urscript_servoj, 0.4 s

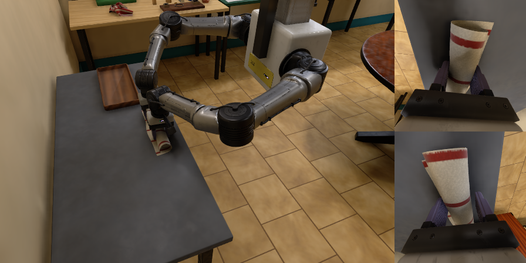R joints 96 14 -110 80 102 -74 -27, 567 -30 35, -5 0 -100, -100 -1 5, 58. L joints 89 27 -99 91 85 -79 -24, 566 103 31, 7 1 -100, 100 2 7, 44. Torso joints 264. Camera 671 868 738, -24 -70 -68, -95 32 1
servoj([1.6756, 0.2445, -1.9261, 1.4000, 1.7806, -1.2894, -0.4798]) # right
rq_move(97) # right
servoj([1.5447, 0.4740, -1.7269, 1.5955, 1.4780, -1.3809, -0.4154]) # left
rq_move(136) # left
set_torso([0.264])

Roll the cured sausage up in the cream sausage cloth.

servoj([1.7606, 0.2854, -2.0693, 1.7339, 1.1704, -1.0592, 0.0366]) # right
servoj([1.4741, 0.3062, -1.6646, 1.1258, 1.8789, -1.7305, -0.7320]) # left
rq_move(162) # left
set_torso([0.265])
